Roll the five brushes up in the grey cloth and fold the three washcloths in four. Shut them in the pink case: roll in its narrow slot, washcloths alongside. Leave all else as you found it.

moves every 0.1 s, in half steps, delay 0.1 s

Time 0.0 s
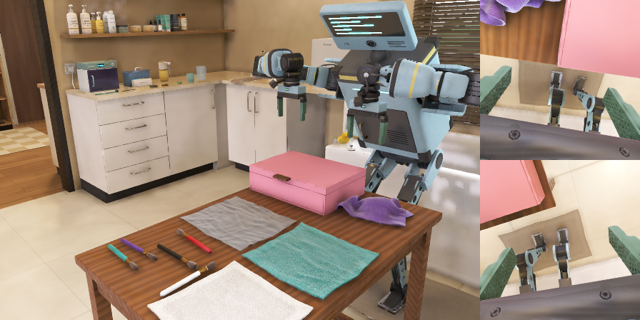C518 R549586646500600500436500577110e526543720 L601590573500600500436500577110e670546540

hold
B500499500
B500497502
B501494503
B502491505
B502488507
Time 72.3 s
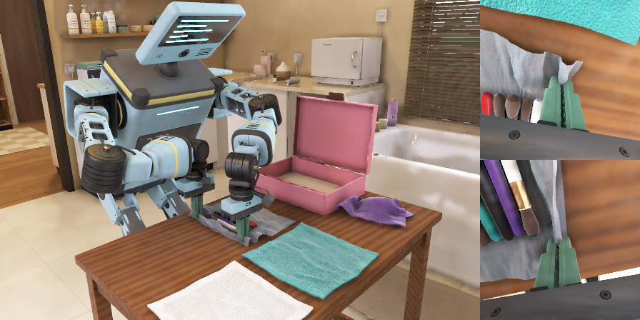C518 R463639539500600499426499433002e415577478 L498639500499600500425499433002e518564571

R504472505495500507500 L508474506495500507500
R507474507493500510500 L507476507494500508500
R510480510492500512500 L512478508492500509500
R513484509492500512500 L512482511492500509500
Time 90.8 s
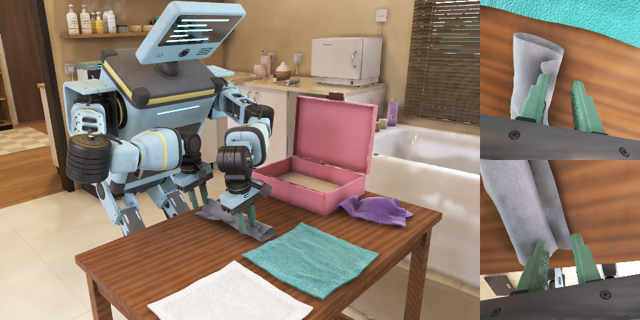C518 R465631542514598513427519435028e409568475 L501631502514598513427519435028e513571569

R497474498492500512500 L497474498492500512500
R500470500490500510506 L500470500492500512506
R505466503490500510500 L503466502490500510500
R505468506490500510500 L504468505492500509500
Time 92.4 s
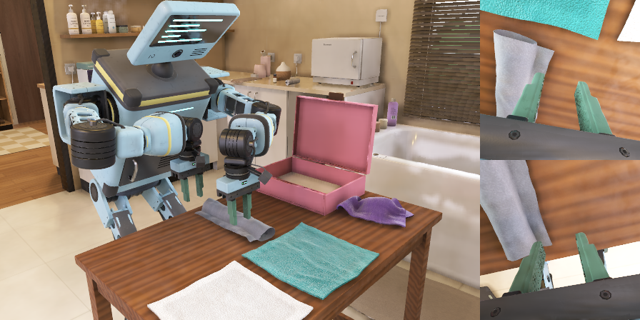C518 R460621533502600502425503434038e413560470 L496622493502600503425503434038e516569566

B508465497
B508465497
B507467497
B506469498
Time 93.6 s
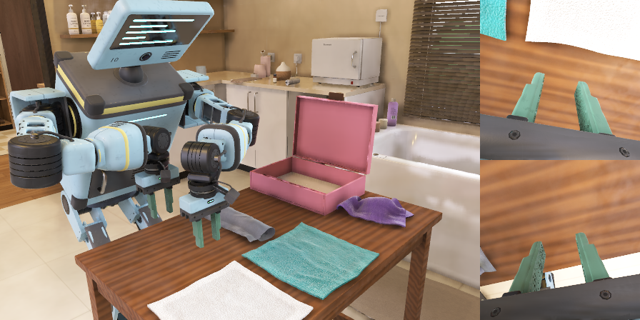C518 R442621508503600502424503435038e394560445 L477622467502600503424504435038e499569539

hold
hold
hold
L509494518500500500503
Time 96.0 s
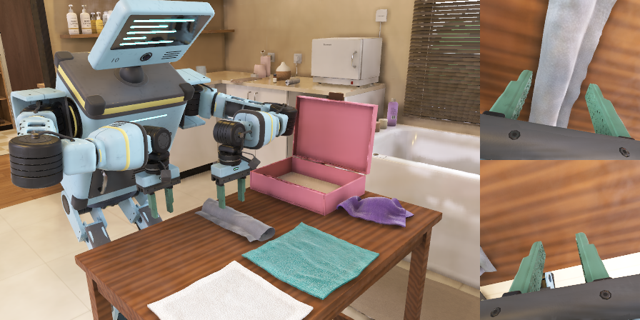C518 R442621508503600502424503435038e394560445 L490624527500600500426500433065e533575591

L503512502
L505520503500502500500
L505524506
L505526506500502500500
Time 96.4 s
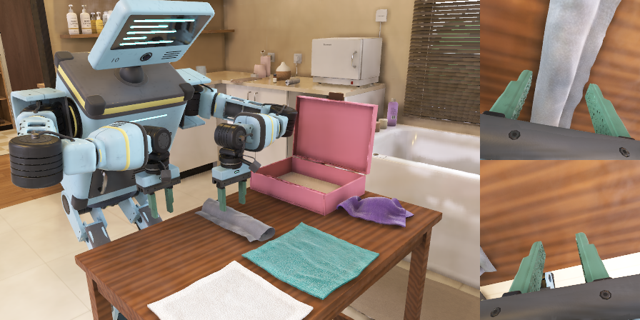C518 R442621508503600502424503435038e394560445 L491628528500600500425500434065e533577592

L504526505
L502526501500502500500
L500526500
L500526500
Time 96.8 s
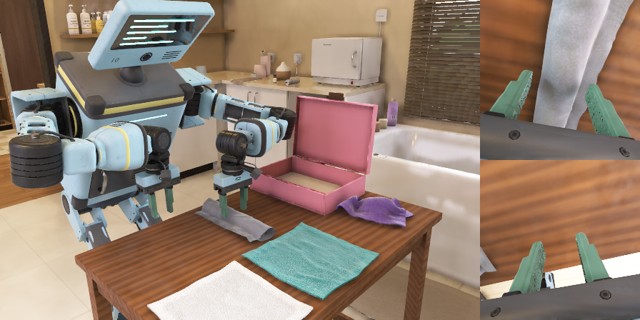C518 R442621508503600502424503435038e394560445 L492633528500600500424500435065e533579593

L502524501
L500520500
L500514500
hold
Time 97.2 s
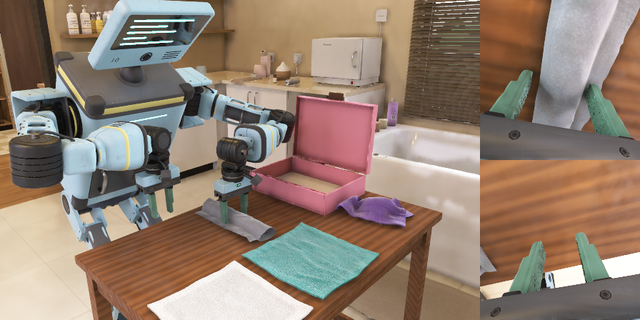C518 R442621508503600502424503435038e394560445 L492637528500600500424500435065e532581594

hold
L500500500
hold
L500500500500500500497
hold
L500500500500500500497
L500500500500500500497
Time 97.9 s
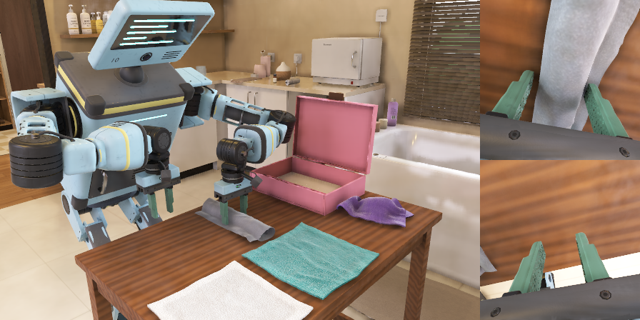C518 R442621508503600502424503435038e394560445 L492638528500600500424500435062e532582594

hold
L500500500500500500497
hold
L500500500500500500497
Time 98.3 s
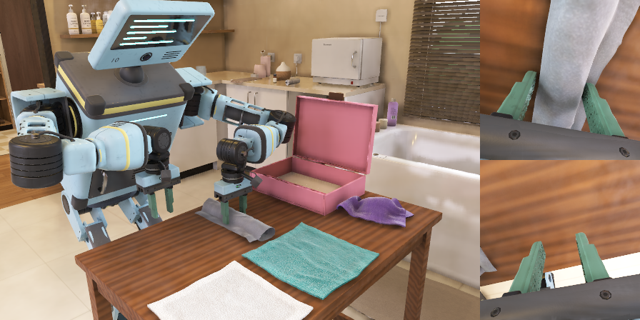C518 R442621508503600502424503435038e394560445 L492638528500600500424500435056e532582594

hold
L500500500500500500497
hold
L500500500500500500497
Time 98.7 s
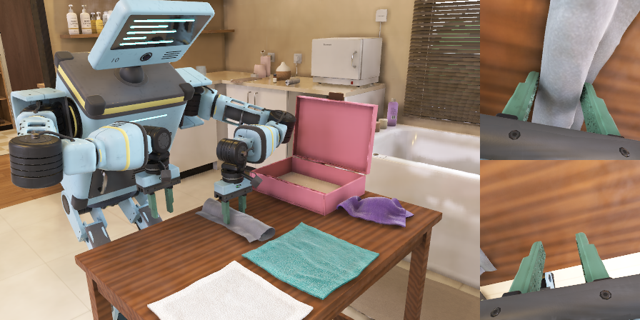C518 R442621508503600502424503435038e394560445 L492638528500600500424500435050e532582594

hold
L500500500500500500497
hold
L500500500500500500497
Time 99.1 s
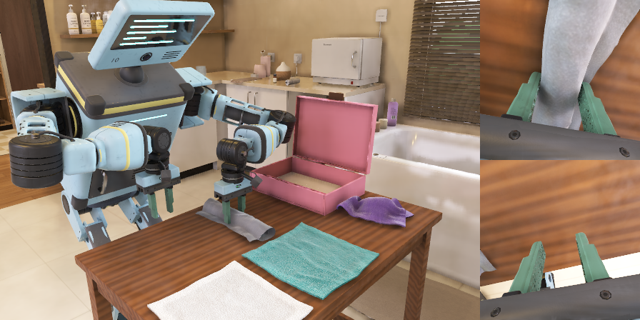C518 R442621508503600502424503435038e394560445 L492638528500600500424500435045e532582594

hold
hold
L500500500500500500497
hold
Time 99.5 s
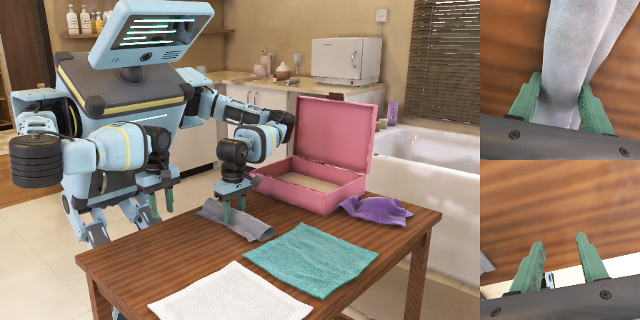C518 R442621508503600502424503435038e394560445 L492638528500600500424500435042e532582594

L500502500500500500497
hold
L500502500500500500497
hold
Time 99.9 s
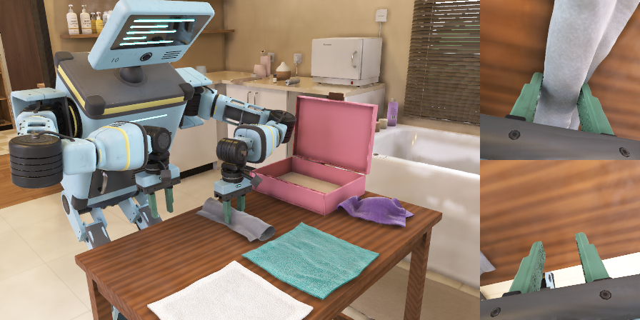C518 R442621508503600502424503435038e394560445 L492638528500600500424500435040e532582594

hold
hold
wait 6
L502488501504500498500
L502472501506498495500
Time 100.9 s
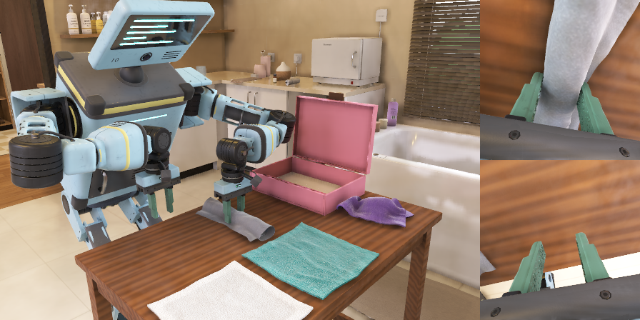C518 R442621508503600502424503435038e394560445 L492637529500600500424501435040e532582594

L503458499510498490497e501472471
L503452502512498486500e501466467
L503454502512498486497e499466466
L505464503514498487500e498462464
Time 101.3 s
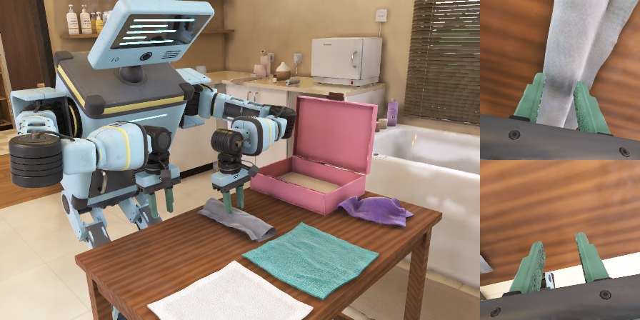C518 R442622508503600502424503435038e394560445 L492628529508599508426511434032e532576589

L508470503514498487497e498456467
Le500470483
L502496501502500497497
hold
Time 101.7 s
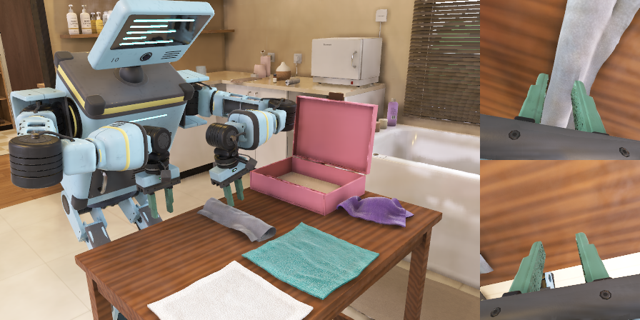C518 R442621508503600502424503435038e394560445 L493623529515598515427521435026e532569583

L500500500500500500497
hold
L500500500500500500503
L500500500499500502500
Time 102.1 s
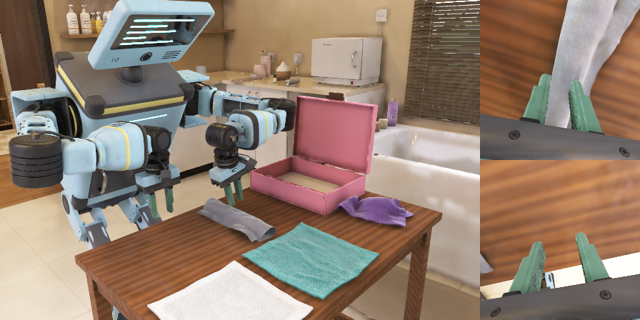C518 R442621508503600502424503435038e394560445 L493623529515598515427521435023e532569583

L498502499495500504512
L498502499493500507500
L497504501490502510512
L496506499489502512500
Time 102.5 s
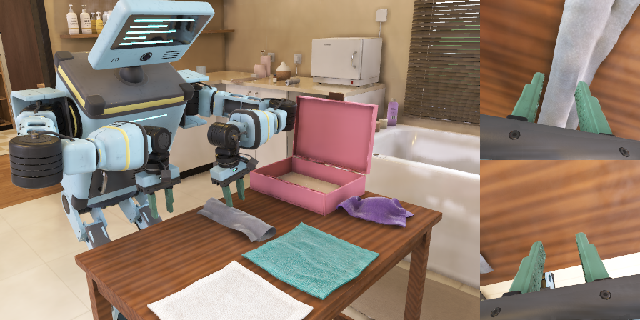C518 R442621508503600502424503435038e394560445 L493624529512599511427516434045e533569585

L497508498490500510512
L497508498490500510500
L498510499490500510504
L498518499492500509500
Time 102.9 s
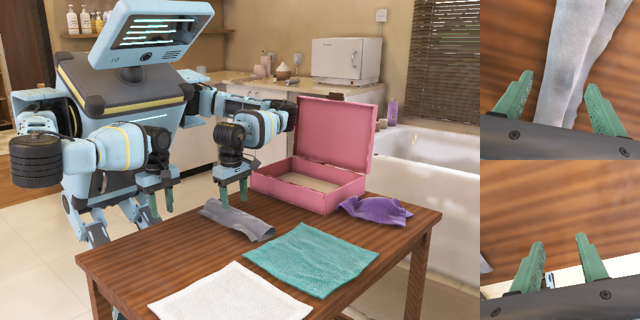C518 R442621508503600502424503435038e394560445 L492625529503600503425505434066e534571590

L498526499
L498534499498502503500
L498540499
L500538500500500500500
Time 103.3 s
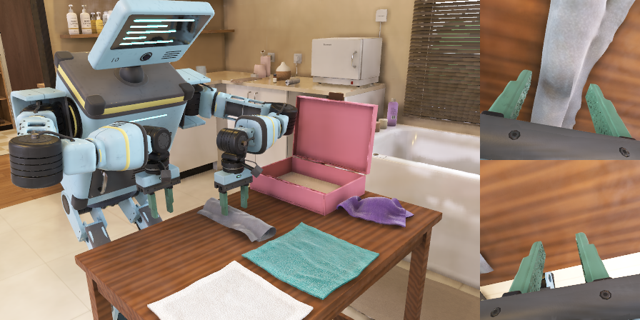C518 R442621508503600502424503435038e394560445 L492631529500600500425500434066e534575593

L500532500
L502526501
L501520503
L500510500
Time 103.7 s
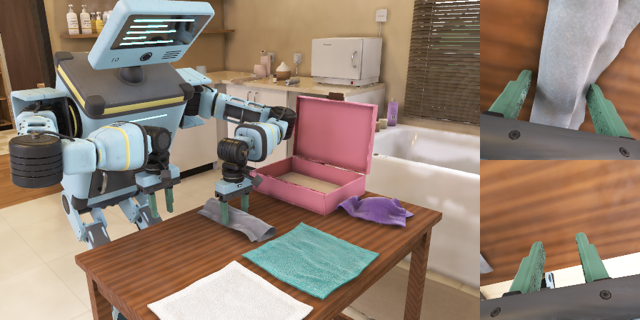C518 R442621508503600502424503435038e394560445 L492638529500600500425500434066e533578594

hold
hold
hold
L500500500500500500493
hold
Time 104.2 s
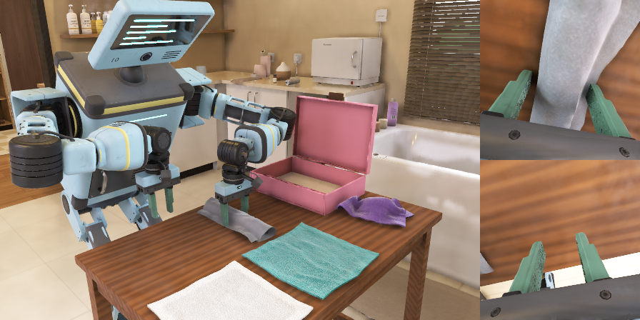C518 R442621508503600502424503435038e394560445 L492639529500600500425500434066e533579594

hold
hold
L500500500500500500493
hold
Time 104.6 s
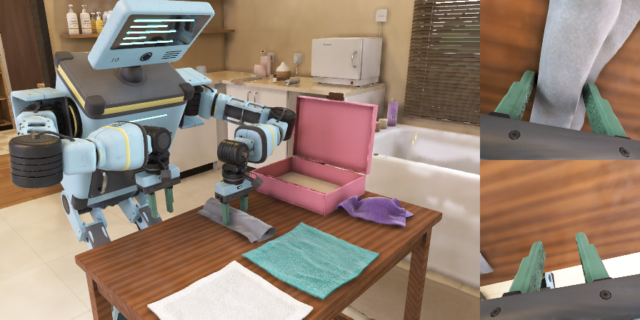C518 R442621508503600502424503435038e394560445 L492639529500600500425500434053e533579594

L500500500500500500497
hold
hold
hold
L500500500500500500493
